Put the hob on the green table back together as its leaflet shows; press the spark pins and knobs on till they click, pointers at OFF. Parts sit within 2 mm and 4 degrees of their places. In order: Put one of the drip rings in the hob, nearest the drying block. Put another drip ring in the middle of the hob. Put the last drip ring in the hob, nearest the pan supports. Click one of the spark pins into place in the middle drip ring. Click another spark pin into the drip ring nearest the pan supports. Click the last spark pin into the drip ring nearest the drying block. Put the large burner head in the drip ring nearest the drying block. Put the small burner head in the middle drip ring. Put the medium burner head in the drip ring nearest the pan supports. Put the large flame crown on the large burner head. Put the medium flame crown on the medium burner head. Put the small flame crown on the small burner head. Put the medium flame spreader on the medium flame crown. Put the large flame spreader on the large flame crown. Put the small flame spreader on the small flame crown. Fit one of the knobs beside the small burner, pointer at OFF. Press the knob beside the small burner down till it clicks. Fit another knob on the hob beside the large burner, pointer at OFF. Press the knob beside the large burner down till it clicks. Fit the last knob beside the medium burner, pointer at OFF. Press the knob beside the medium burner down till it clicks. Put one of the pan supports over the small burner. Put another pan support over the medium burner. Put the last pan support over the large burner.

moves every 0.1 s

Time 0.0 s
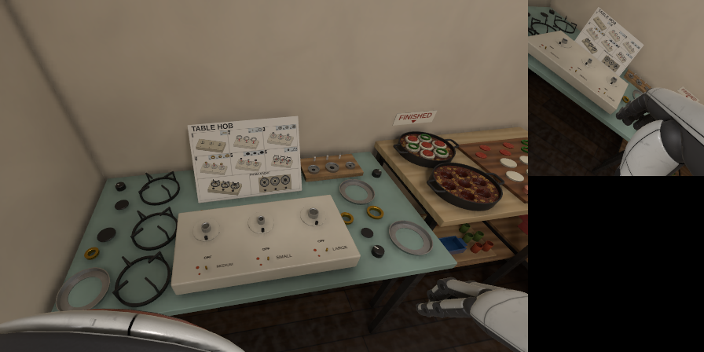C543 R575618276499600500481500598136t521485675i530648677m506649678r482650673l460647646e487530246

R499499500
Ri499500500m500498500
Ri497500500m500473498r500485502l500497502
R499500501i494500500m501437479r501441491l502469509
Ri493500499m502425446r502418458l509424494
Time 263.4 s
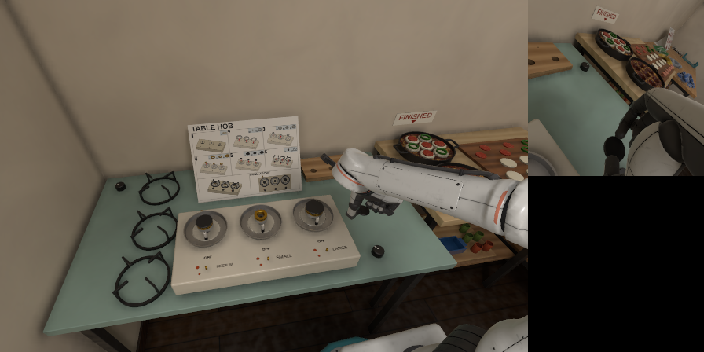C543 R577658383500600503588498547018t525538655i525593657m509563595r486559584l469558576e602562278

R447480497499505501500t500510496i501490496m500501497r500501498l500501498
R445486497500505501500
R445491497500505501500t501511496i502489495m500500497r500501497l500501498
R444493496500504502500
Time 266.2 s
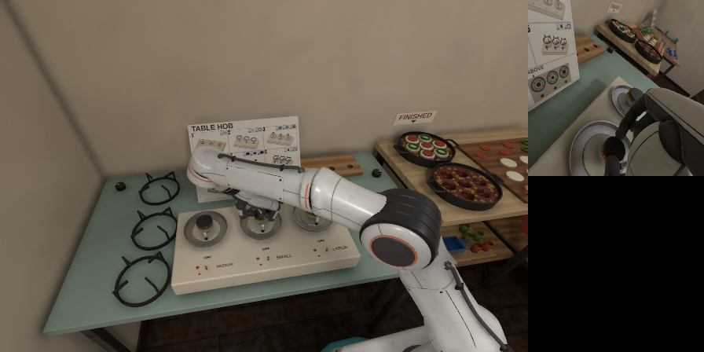C543 R498662382499600504596500526019t524538655i524593657m509564589r485561580l468559572e554583311

hold
hold
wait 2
R502498499
hold
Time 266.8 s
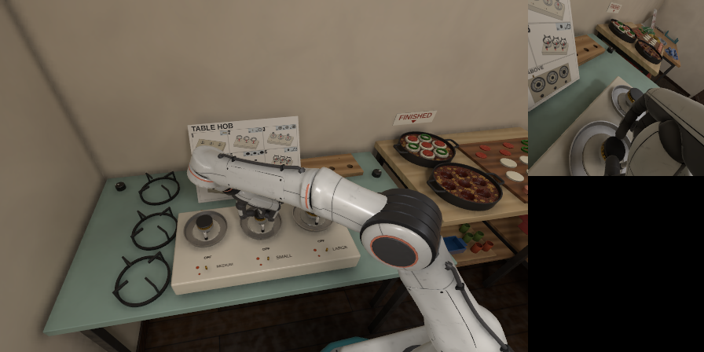C543 R498662382499600504596500527019t524538655i524593657m509564589r485561580l468559572e554583311

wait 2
Rt500506498i501494498
R501498499t500500501i500499500
Rt500499500i500501500
Rt500498500i500502500
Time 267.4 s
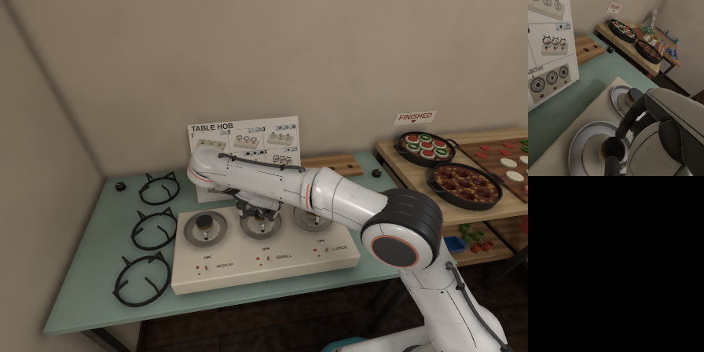C543 R498662382499600504596500526019t524538656i524593657m509564589r485561580l468559572e554583311

Rt500497499i500503499
Rt499495500i499506500m500499504r500499502l500499502
Rt498493504i498509503m500498509r500497508l500500504
Rt499495503i499506503m500498511r500498505l501498505
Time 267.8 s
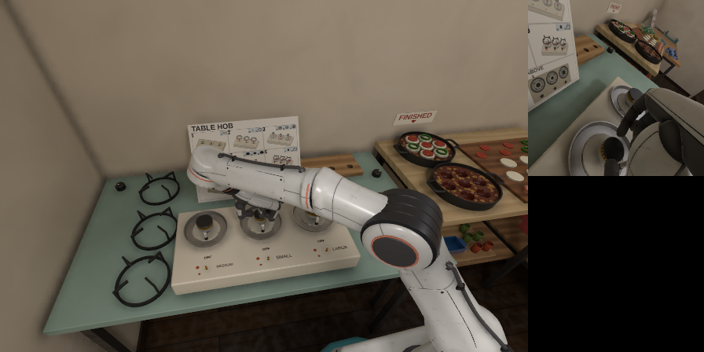C543 R498662382499600504596500527028t523532656i523600658m509563594r485560583l468559575e554583311

Rm500500508r501496506l502497508
Rt500501498i500499498m500500507r500498508l502497508
R501500500t501506497i501496497
R501502500i501496497
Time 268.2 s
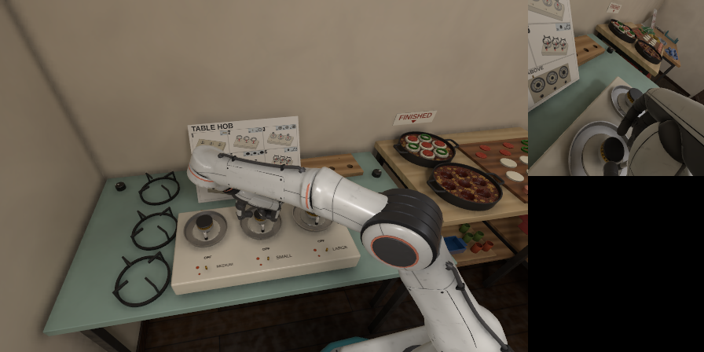C543 R498662382499600504596500527028t523532656i523601658m509562605r486556593l470555584e554583311

Ri501496499
Rt500501499i500495500
Ri500495500
Rt501504500i501495500
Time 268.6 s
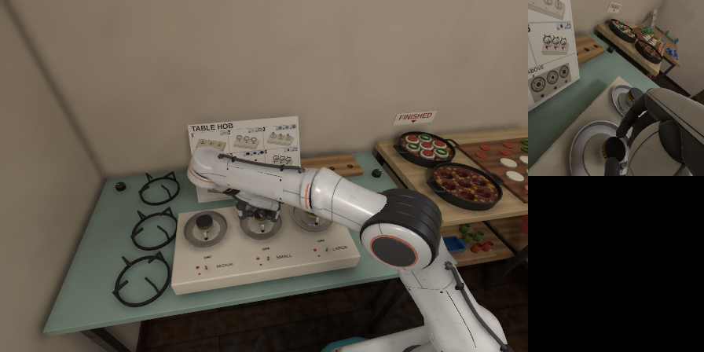C543 R498663382499600504596500526021t523536655i524595657m509562605r486557594l470555584e554583311

R501499499t501505500i501495500
Ri500499500
Rt500501499i500497499
Rt500505498i501493497m500500496r500501497l500501497
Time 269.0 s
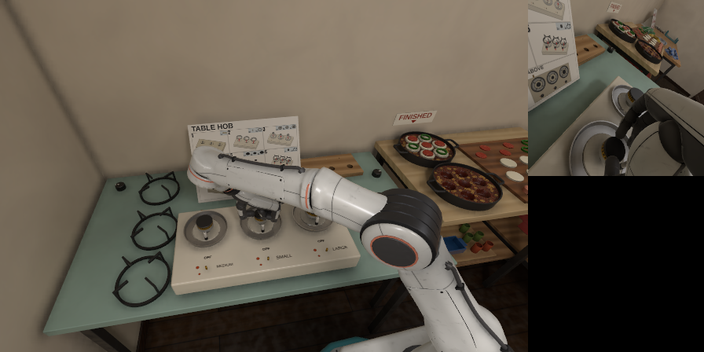C543 R498662382499600504596500526018t524538655i524593657m509562605r486557594l470555584e554583311

Rt501509496i502489495m500499495r500500496l501500496
Rt501510496m500500495r500500496l501501496
Rt501511496i502488495m500500495r500500496l501501496
Rm500500496r500501496
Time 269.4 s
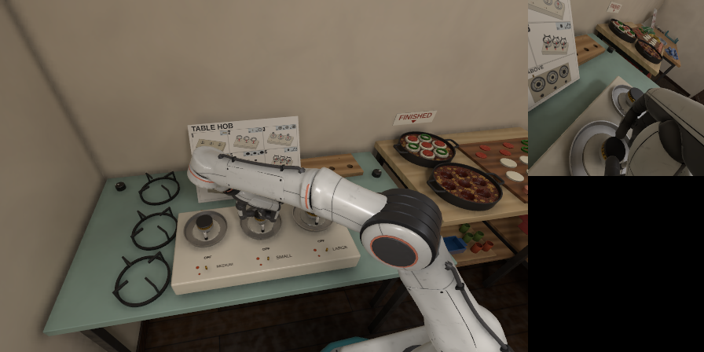C543 R498663382499600504596500526018t524538655i524593657m509562599r486557588l470557579e554583311

Rm500500496r500501496l501501497
R502499499m500500496r500501496l500501497
Rm500500496r500501496l500501497
R502499499m500500496r500501496l500501497
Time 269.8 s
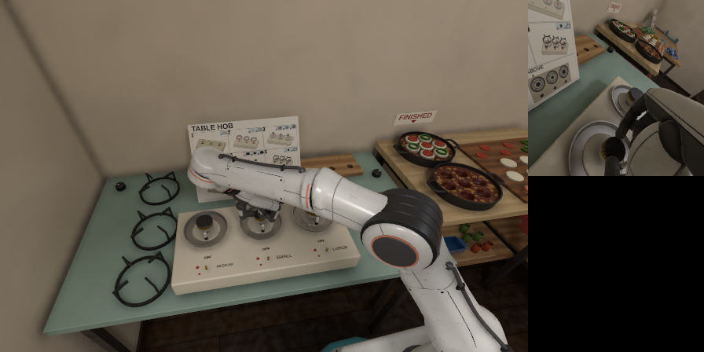C543 R498663382499600504596500527018t524537655i524593657m509562593r486558583l470558575e554583311

hold
Rm500501497r500502498l500501498
hold
Ri502490496m500502499
